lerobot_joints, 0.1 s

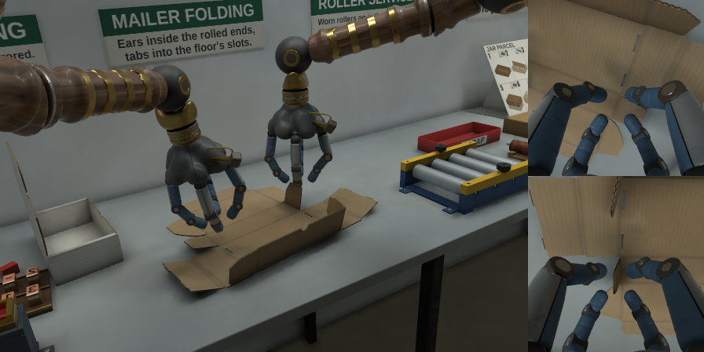R joints 33 62 -99 78 63 -76 -5, 724 -134 891, 1 0 -100, 57 82 1, 43, tips 0 -31 179, 31 0 178, 0 31 179, -31 0 179. L joints 43 56 -100 89 63 -71 30, 664 107 881, 1 -21 -98, -94 32 -8, 43, tips 0 32 179, 31 0 179, 0 -31 179, -31 0 179. Torso joints 527. Base. Camera -94 362 1283, 83 -41 -38, -47 -88 -8
{"right_j1.pos": 32.6, "right_j2.pos": 61.9, "right_j3.pos": -98.5, "right_j4.pos": 77.6, "right_j5.pos": 63.1, "right_j6.pos": -75.9, "right_j7.pos": -4.6, "right_grip.pos": 22, "right_thumb_x.pos": 0.0, "right_thumb_y.pos": -31.2, "right_thumb_z.pos": 178.6, "right_index_x.pos": 31.2, "right_index_y.pos": -0.1, "right_index_z.pos": 178.4, "right_middle_x.pos": 0.3, "right_middle_y.pos": 31.2, "right_middle_z.pos": 178.8, "right_ring_x.pos": -31.2, "right_ring_y.pos": -0.1, "right_ring_z.pos": 178.9, "left_j1.pos": 43.0, "left_j2.pos": 55.8, "left_j3.pos": -99.7, "left_j4.pos": 88.5, "left_j5.pos": 62.9, "left_j6.pos": -71.1, "left_j7.pos": 30.4, "left_grip.pos": 22, "left_thumb_x.pos": 0.0, "left_thumb_y.pos": 31.7, "left_thumb_z.pos": 178.9, "left_index_x.pos": 30.5, "left_index_y.pos": -0.4, "left_index_z.pos": 179.1, "left_middle_x.pos": 0.1, "left_middle_y.pos": -31.1, "left_middle_z.pos": 178.8, "left_ring_x.pos": -31.0, "left_ring_y.pos": 0.0, "left_ring_z.pos": 179.1, "t1.pos": 527.2, "forward.pos": 0.0, "left.pos": 0.0, "turn_left.pos": 0.0}

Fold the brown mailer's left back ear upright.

{"right_j1.pos": 28.8, "right_j2.pos": 60.0, "right_j3.pos": -98.3, "right_j4.pos": 69.4, "right_j5.pos": 63.1, "right_j6.pos": -72.5, "right_j7.pos": -7.9, "right_grip.pos": 22, "right_thumb_x.pos": 0.0, "right_thumb_y.pos": -30.9, "right_thumb_z.pos": 178.5, "right_index_x.pos": 32.0, "right_index_y.pos": 0.0, "right_index_z.pos": 178.8, "right_middle_x.pos": 0.3, "right_middle_y.pos": 31.6, "right_middle_z.pos": 179.0, "right_ring_x.pos": -31.5, "right_ring_y.pos": -0.1, "right_ring_z.pos": 179.0, "left_j1.pos": 48.3, "left_j2.pos": 53.6, "left_j3.pos": -98.9, "left_j4.pos": 89.9, "left_j5.pos": 63.6, "left_j6.pos": -68.9, "left_j7.pos": 32.3, "left_grip.pos": 22, "left_thumb_x.pos": 0.0, "left_thumb_y.pos": 31.8, "left_thumb_z.pos": 179.2, "left_index_x.pos": 31.1, "left_index_y.pos": -0.4, "left_index_z.pos": 179.3, "left_middle_x.pos": 0.0, "left_middle_y.pos": -31.7, "left_middle_z.pos": 179.0, "left_ring_x.pos": -31.6, "left_ring_y.pos": 0.2, "left_ring_z.pos": 179.3, "t1.pos": 527.7, "forward.pos": 0.1, "left.pos": 0.0, "turn_left.pos": 0.0}
